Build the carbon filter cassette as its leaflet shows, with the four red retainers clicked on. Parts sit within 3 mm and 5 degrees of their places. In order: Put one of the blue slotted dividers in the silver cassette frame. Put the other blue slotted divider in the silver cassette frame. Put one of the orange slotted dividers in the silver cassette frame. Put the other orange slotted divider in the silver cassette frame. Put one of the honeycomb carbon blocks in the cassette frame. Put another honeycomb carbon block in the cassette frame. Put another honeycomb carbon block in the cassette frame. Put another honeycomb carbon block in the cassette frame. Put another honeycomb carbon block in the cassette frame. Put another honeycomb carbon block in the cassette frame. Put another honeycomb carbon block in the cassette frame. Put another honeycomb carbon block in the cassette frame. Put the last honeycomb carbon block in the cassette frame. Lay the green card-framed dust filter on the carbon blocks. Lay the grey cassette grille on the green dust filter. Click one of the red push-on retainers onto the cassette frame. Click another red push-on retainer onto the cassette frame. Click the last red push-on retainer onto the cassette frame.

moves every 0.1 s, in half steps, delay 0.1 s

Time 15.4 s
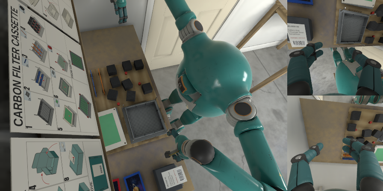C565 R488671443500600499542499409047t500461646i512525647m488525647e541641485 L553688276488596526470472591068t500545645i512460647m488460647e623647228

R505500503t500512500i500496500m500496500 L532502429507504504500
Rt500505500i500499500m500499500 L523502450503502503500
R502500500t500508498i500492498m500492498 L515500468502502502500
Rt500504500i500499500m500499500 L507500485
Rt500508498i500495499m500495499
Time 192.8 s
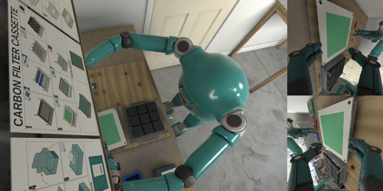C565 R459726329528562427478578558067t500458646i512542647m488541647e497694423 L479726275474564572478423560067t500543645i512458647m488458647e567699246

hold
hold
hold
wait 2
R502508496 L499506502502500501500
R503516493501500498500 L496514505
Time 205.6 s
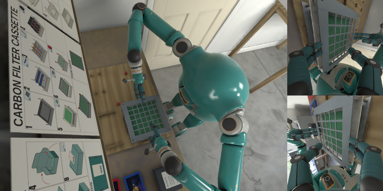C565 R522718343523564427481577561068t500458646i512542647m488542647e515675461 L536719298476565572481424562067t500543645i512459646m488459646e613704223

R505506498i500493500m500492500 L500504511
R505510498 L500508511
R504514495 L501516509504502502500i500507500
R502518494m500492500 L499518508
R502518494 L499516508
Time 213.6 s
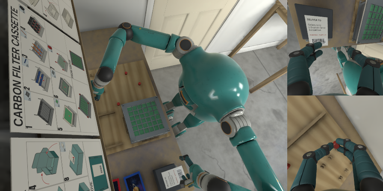C565 R452724341457589487415465540005t500489644i512510646m488511646e496678421 L569705255485594531473466590067t500543645i512459647m488459646e646675222

R568498437500528474500
R568498437500528474500
R568498435502528475500
R568500435504528476500
R569498434504530476500
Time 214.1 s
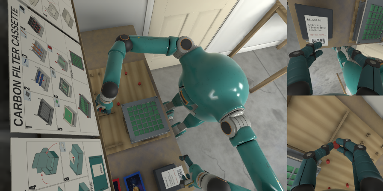C565 R471724324478597496423485562005t500489644i512510646m488511646e495678400 L569705255485594531473466590067t500543645i512459647m488459646e646675222

R569498434506530476500
R571498434505530478500e521486418
R574500433504530486500t500527484m500475487e525474430
R577500430502532494500
R578500427501532498500
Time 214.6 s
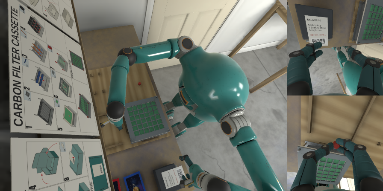C565 R492723307498600505441495581005t500489644i512510646m488511646e500675378 L568705255485594531473466590067t500543645i512459647m488459646e646674222

R578498428502532501500
R570500436501530503500
R558504449499524502500
R538510466499516502500
R518514482500508500500
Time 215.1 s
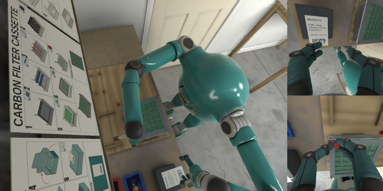C565 R512724289500600507465493594005t500489644i512510646m488511646e510674360 L569705255485594531473466590067t500543645i512459647m488459646e646675222

R505512493
hold
hold
hold
hold
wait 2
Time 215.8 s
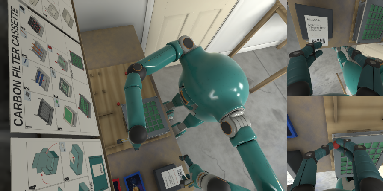C565 R514726287500600507469493595005t500489644i512510646m488511646e512675358 L569705255485594531473466590067t500543645i512459647m488459646e646675222

R502500501
R504504502
R502508501
R500508500
R500508500
R500510500
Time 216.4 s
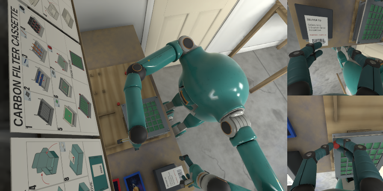C565 R515727287500600507469493595005t500489644i512510646m488511646e511676358 L569705255485594531473466590067t500543645i512459647m488459646e646675222

R500510500
R500512500
R500512500
R500512500
R500512500
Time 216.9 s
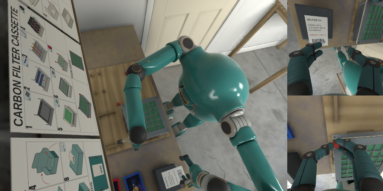C565 R515730287500600507469493595005t500489644i512510646m488511646e511677358 L569705255485594531473466590067t500543645i512459647m488459646e646675222

R500512500
R500516500
R500520500503500499500
R500520500t500527484m500476488
R499520502
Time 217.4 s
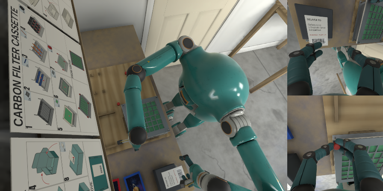C565 R515732287500600508469493595003t500490643i512508645m488511646e511678358 L569705255485594531473466590067t500543645i512459647m488459646e646675222

hold
R501514503
R502510501
R502504501500500500500
R501500503
R499496502
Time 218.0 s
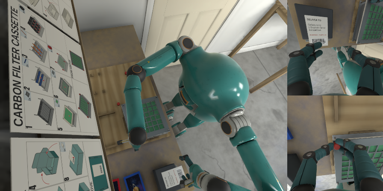C565 R515732287500600508469492595003t500490643i512509645m488511646e511678357 L569705255485594531473466590067t500543645i512459647m488459646e646675222

R500494500
hold
hold
R500500500
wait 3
Rt500519490i500484493m500482492
Rt500506498i500495498m500494498
Rt500499500i500501500m500501500
Rt500498500i500502500m500502500
Rt500497499i500503499m500503499
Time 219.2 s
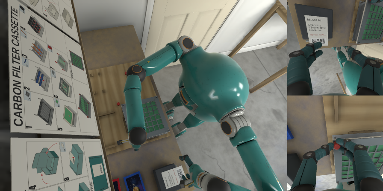C565 R515731287500600508469493595006t500489644i512511646m488513647e511678357 L569705255485594531473466590067t500543645i512459647m488459646e646675222

Rt500496500i500505500m500505500
Rt500489501i500512501m500510500
Rt500491502i500513501m500510500
Ri500509500m500505499
Rt500497501i500502500m500501500
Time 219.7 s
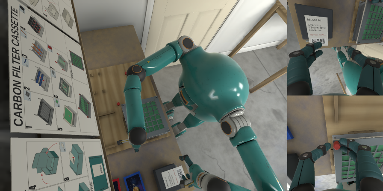C565 R515732287500600508469492595026t500479645i512521646m488523647e511678357 L569705255485594531473466590067t500543645i512459647m488459646e646675222

R499496502m500499500
R498478504
R495462513500502500500m500499500
R484466539498504499500
R472480566498506499500
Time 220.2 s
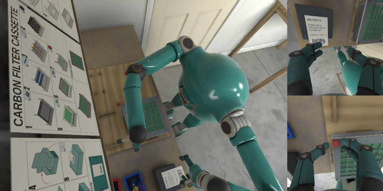C565 R514727288500600508469493595030t500476646i512523646m488523646e511676359 L569705255485594531473466590067t500543645i512459647m488459646e646675222

R467496584496508498500
R466506587496508498500
R466508587498508499500
R466506587498508499500
R465506589496508498500
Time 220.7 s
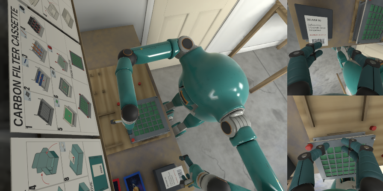C565 R505725309500600504476496597030t500476646i512523646m488523646e499677381 L569705255485594531473466590067t500543645i512459647m488459646e646675222

R465504589497508497500
R465502589497508497500
R466504587498506499500
R467516584498506499500
R472530573498506499500
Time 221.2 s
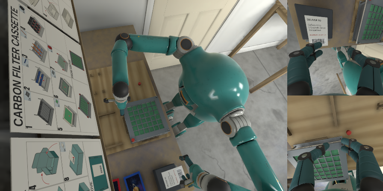C565 R495726333501600501483500599030t500476646i512523646m488523646e495678407 L569705255485594531473466590067t500543645i512459647m488459646e646675222

R481548544498504499500
R492558518
R497548503
R500528500
R500512500
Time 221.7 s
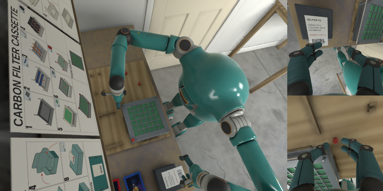C565 R491738344502600499486501599030t500476646i512523646m488523646e496684419 L569705255485594531473466590067t500543645i512459647m488459646e647675222

hold
hold
hold
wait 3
R501514498t500505500i500496500m500495500
R503526499
